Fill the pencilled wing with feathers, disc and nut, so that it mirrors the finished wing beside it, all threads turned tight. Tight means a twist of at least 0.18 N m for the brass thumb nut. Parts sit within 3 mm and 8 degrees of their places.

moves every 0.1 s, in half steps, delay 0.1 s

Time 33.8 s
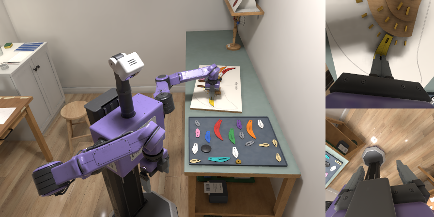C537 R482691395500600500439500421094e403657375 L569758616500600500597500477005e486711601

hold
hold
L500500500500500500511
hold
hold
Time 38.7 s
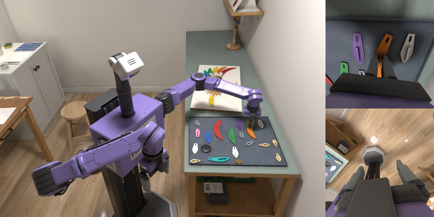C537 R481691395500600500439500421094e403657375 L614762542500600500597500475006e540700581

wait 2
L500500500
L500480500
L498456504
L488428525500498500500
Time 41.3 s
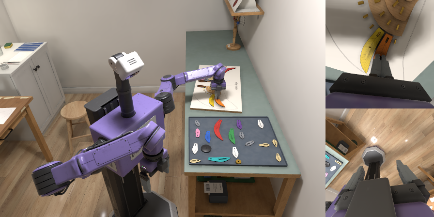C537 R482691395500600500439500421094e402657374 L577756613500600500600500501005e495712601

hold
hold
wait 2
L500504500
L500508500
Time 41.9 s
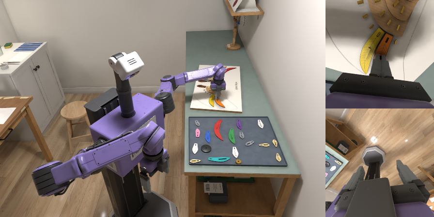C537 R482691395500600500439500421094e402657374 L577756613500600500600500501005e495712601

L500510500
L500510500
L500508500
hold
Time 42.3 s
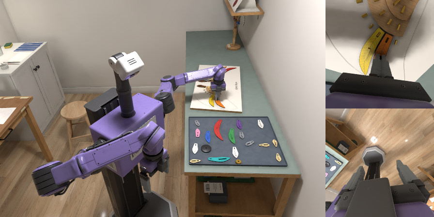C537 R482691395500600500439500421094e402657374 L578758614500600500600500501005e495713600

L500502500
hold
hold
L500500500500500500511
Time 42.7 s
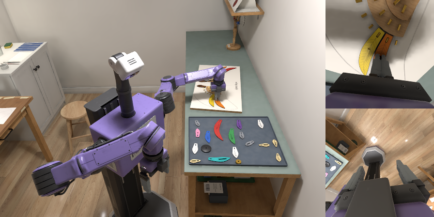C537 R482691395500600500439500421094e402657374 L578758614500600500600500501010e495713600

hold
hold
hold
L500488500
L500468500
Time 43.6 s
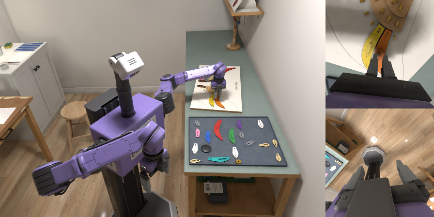C537 R482691395500600500439500421094e403657374 L577750608500600500600500498016e494710601

L477470355500522500500
L473484345499524502500e496502500
L473494340497524501500e503504499
L472500339497524501500
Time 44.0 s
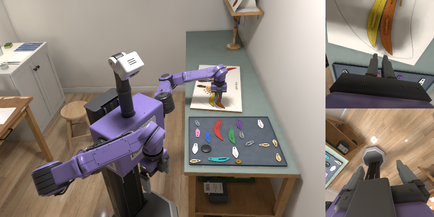C537 R482691395500600500439500421094e403657374 L573746585500600501599500487016e493710601

L474504343497524501500
L475510350497522501500
L477520364499520502500
L480528381500518500500
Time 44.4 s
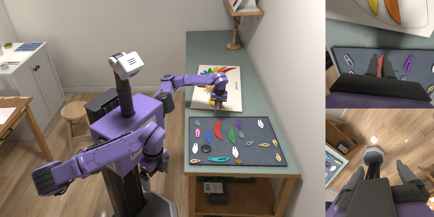C537 R482691395500600500439500421094e402657374 L569747562500600500597500475016e497711600

L484536405500514500500
L489540428498510499500
L492540452497506501500
L495536473
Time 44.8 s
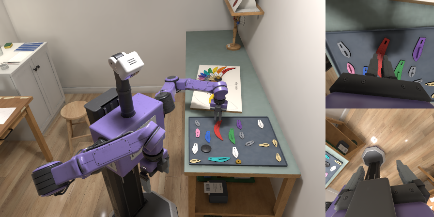C537 R482691395500600500439500421094e402657374 L567753549500600501595500469016e502714599

L497526488
hold
hold
hold
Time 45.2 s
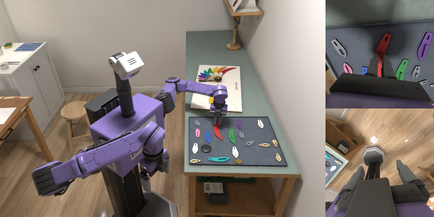C537 R482691395500600500439500421094e402657374 L567756547500600500595500468016e502715599

hold
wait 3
L500512500
L500522500
L500526500
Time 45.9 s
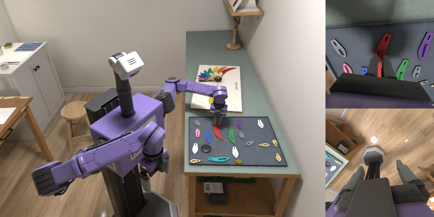C537 R482691395500600500439500421094e402657374 L567757547500600500595500468016e502715599

L500524500
L500522500
L500518500
L500514500
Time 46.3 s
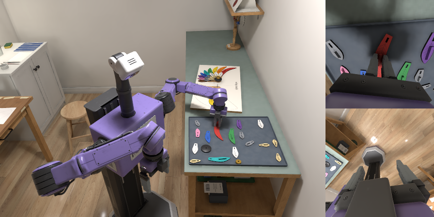C537 R482691395500600500439500421094e402657374 L567761547500600500595500468016e501716599

hold
hold
L500504500500502500500
hold
hold
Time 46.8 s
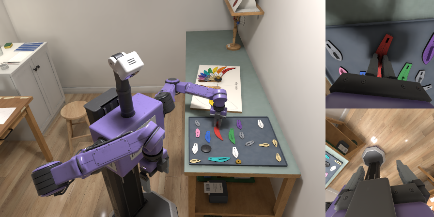C537 R481691395500600500439500421094e402657374 L567762547500600500595500468016e501716599

L500504500500500500484
hold
hold
hold
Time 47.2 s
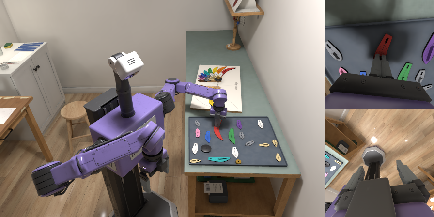C537 R481691395500600500439500421094e402657374 L567762547500600500595500468005e501716599

L500500500
L500480500
L503456504
L508428529500492500500
L516414559500484500500
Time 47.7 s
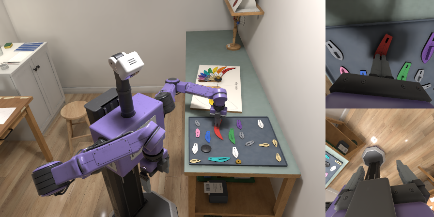C537 R482691395500600500439500421094e402657374 L567758548500600500595500468005e502715599

L528420598500474500500
L538438628500468500500
L543462648500462500500
L547480659500460500500
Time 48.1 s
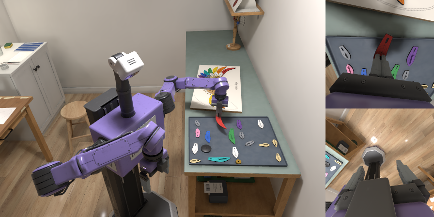C537 R481691395500600500439500421094e402657374 L572746562500600499598500481005e499712600

L547492663502458501500
L547498663503458499500
L545506658503460499500
L543516650503462499500
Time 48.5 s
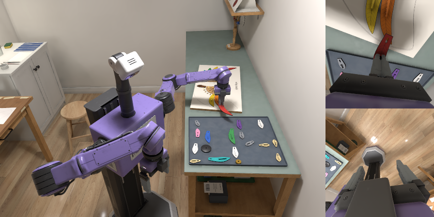C537 R482691395500600500439500421094e402657374 L579745587500600499600500503005e499710600

L537526634503466499500
L532536613503470499500
L524544587503478499500
L518550560503484499500
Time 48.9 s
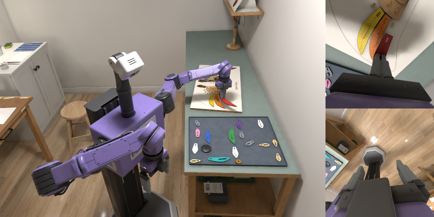C537 R482691395500600500439500421094e402657374 L585749607500600499598500520005e504710600

L509546536e508510497
L506538516e503506499
L502524505500498500500
hold
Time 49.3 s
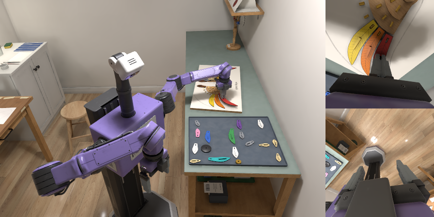C537 R482691395500600500439500421094e402657374 L587755613500600500597500526005e505711599

hold
hold
hold
hold
hold
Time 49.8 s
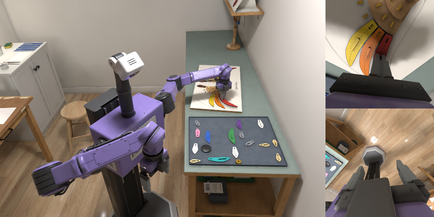C537 R482691395500600500439500421094e402657374 L587756613500600500597500526005e505711599

L500504500
L500508500
L500512500
L500512500
hold
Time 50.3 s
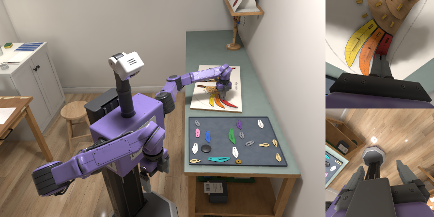C537 R482691395500600500439500421094e402657374 L587758613500600500597500526005e505712599

L500504500
hold
hold
L500500500500500500511
hold
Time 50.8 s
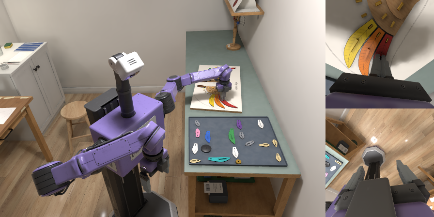C537 R482691395500600500439500421094e402657374 L587758613500600500597500526016e505712599

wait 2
L500496500
L500476500
L500454496500506500500
L500436473500528500500
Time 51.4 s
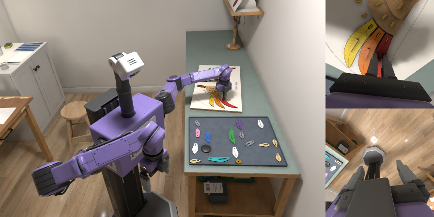C537 R482691395500600500439500421094e402657374 L587757613500600500597500526016e505711599

L500432445500556500500
L497446419500582500500
L496464403500596500500
L495482395500604500500
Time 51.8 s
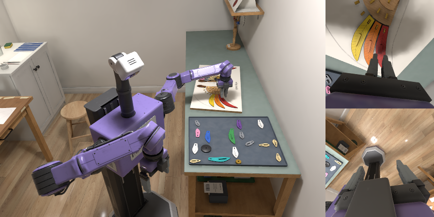C537 R482691395500600500439500421094e403657375 L587747605500600500600500497016e504707600

L494492393500608500500
L493498392500610500500
L492498394500610500500
L490500393499610502500
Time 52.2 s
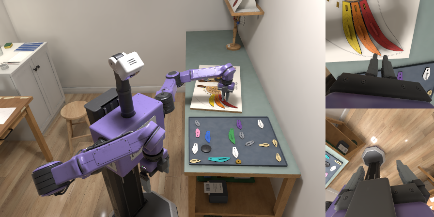C537 R482691395500600500439500421094e403657375 L586746588501600501582500443016e504705600

L488500392499608502500
L488500392499608502500
L486500393500608500500
L486500393498610499500
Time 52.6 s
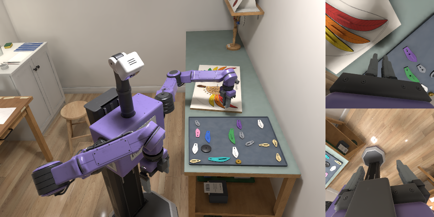C537 R482691395500600500439500421094e403657375 L584746570500600501529501404016e507703600

L483500394497610501500
L483500394499610502500
L481500393499610502500e537482492
L480500395500608500500
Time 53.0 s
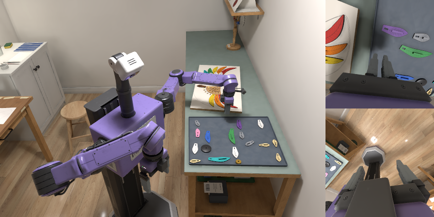C537 R482691395500600500439500421094e403657375 L582746555500600500478500402016e512701598

L478500394500608500500
L478500396498608499500
L476500395499610502500
L477500397499610502500
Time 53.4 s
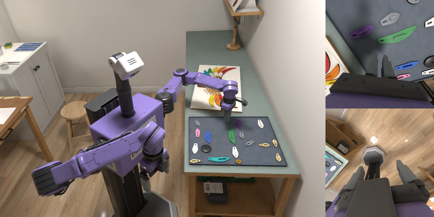C537 R482691395500600500439500421094e402657374 L578746537500600500423501436016e519699596

L475500396500610500500
L474500398498610499500
L473500400498610499500
L472498402499608502500
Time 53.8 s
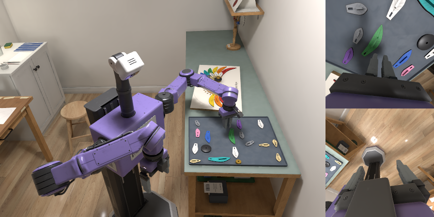C537 R482691395500600500439500421094e402657374 L575746523500600501401501483016e528699591

L470498401499608502500
L470500401499608502500
L470500401500610500500
L470500403500610500500
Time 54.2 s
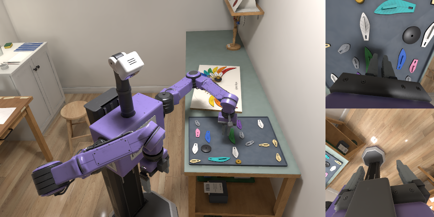C537 R482691395500600500439500421094e402657374 L570746506500600500412500547016e538699583

L469500405500608500500
L469504409500606500500e558504437
L469510414497600501500e553506437
L471518423497592501500e542508441
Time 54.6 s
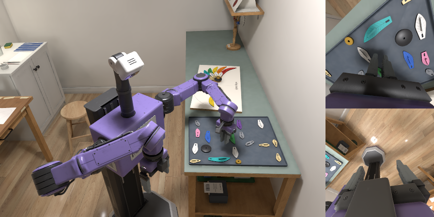C537 R482691395500600500439500421094e402657375 L565746493500600501446499584016e547699573

L475528432499580502500e537508447
L480538446500564500500e528510456
L484546459500550500500e520512468
L490544475498532499500e510516480
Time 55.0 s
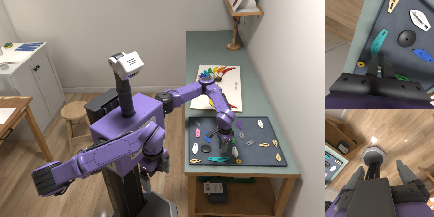C537 R482691395500600500439500421094e402657374 L561752482500600501488499599016e552701565

L495536487e504514491
L498524495e501510498
Le500504500
L498504499500500500500
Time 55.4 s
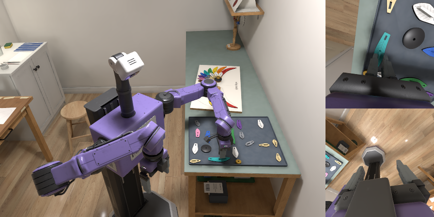C537 R482691395500600500439500421094e402657374 L561756480500600500496500600016e553702564

hold
hold
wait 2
L500510500
L499520497
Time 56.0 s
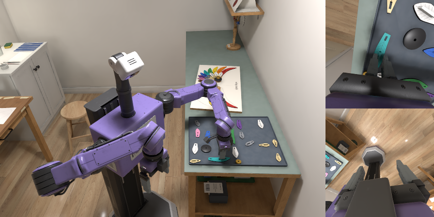C537 R482691395500600500439500421094e402657374 L560757480500600500496500600016e553702564

L499524497
L500524500
L500522500
L500518500
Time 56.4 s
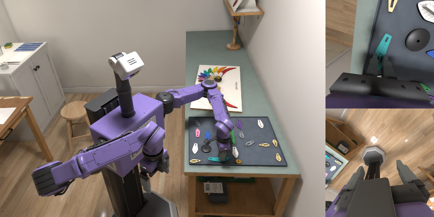C537 R482691395500600500439500421094e402657374 L560761480500600500496500600016e553703563

L500512500
hold
hold
hold
L500504500500500500484
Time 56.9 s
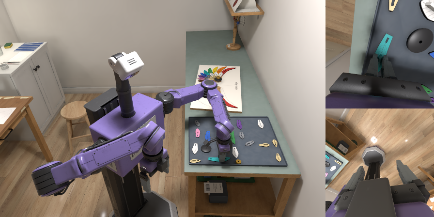C537 R481691395500600500439500421094e402657374 L560762480500600500496500600016e553704563

hold
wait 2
L500494500
L500476500
L500452500
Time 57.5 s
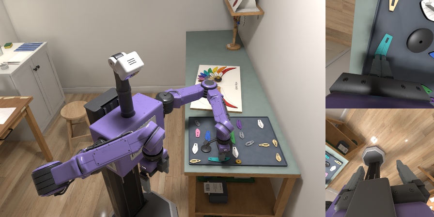C537 R482691395500600500439500421094e402657374 L560761480500600500496500600005e553703563

L500432500
L499426502
L499432502
L500444500
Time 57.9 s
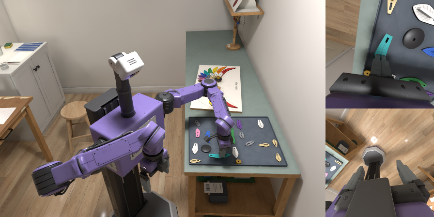C537 R481691395500600500439500421094e402657374 L560752480500600500496500600005e553700564

L500458500
L500472500
hold
hold
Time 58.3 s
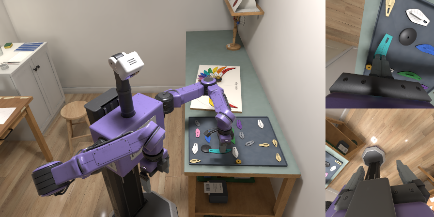C537 R482691395500600500439500421094e402657374 L560745480500600500496500600005e553699563

hold
hold
B500500501
B500500507
B500500519
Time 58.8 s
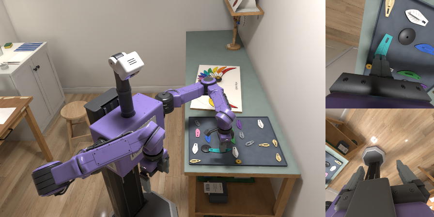C537 R482691395500600500439500421094e403657374 L560745480500600500496500600005e553699564

B500500535
R503500504 L501500503 B500500548
B500500559
L500500504 B500500567
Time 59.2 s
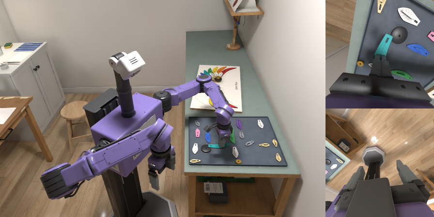C537 R492691400500600500448500415094e419657371 L561745494500600500485500599005e543699578

B500500573
B500500575
B500500575
R502500501 B500500573
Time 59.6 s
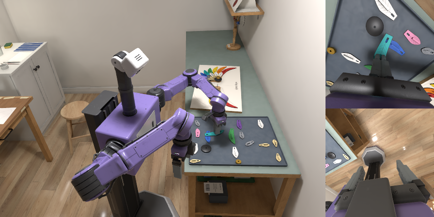C537 R510691414500600500467500406094e445657370 L557745520500600500464500593005e521699599

B500500568
R500500500 B500500560
B500500549
B500500536
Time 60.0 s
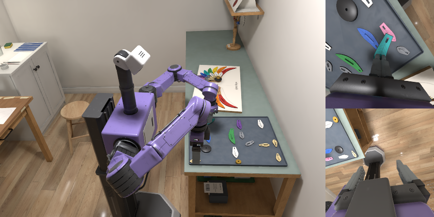C537 R524691430500600500486500401094e467656373 L550745543500600500447500585005e500699612

R497500496 B500500522
L500500496
hold
L502500496
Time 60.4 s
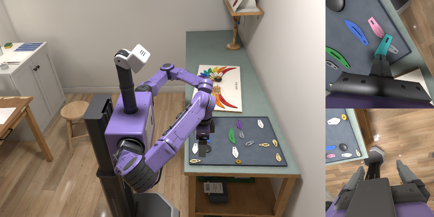C537 R527691434500600500491500400094e472657374 L547745549500600500442500582005e495699615

hold
R500498500
hold
hold
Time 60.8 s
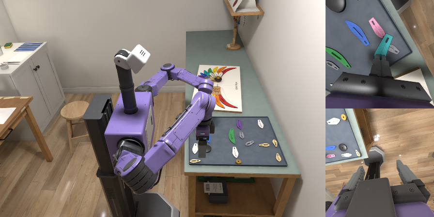C537 R527691434500600500491500400094e471657374 L547745548500600500442500582005e496699614

hold
L501500512500486500500
L502500523500470500500
L503500544500448500500
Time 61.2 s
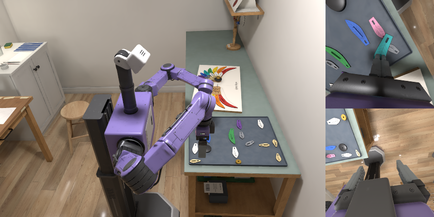C537 R527691434500600500491500400094e471657374 L547745550500600500438500578005e495699615

L504498560500428500500
L504498573500412500500
L506498579500404500500
L506500583500400500500
